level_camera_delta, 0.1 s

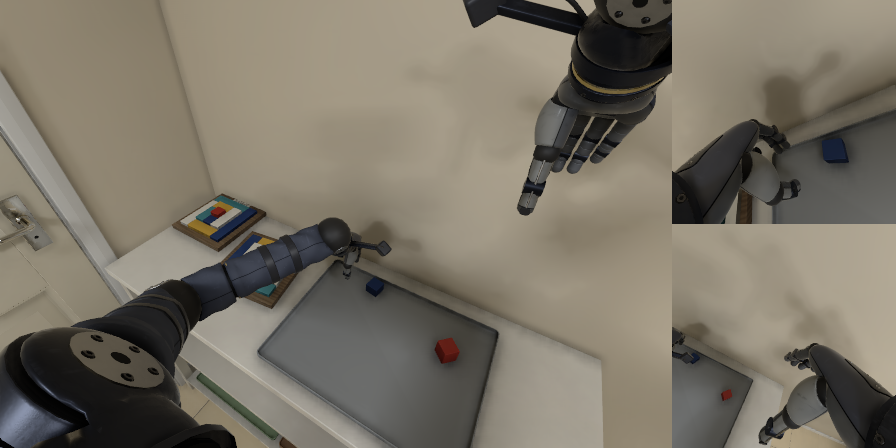R 232 190 311, 0 100 0, 60 0 80, 96, tips 15 -12 123, 21 106 124, 4 106 125, -13 107 122, -28 104 102. L 38 613 572, 0 100 1, -28 1 -96, 47, tips 15 -16 124, 24 -78 126, 7 -78 126, -10 -40 66, -22 -39 59. Base. Camera 1492, 0 63 77, 100 0 0

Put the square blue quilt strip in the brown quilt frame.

R500500500 L522500493500518500501t500500500i500501500m500500500r500500500l501499499
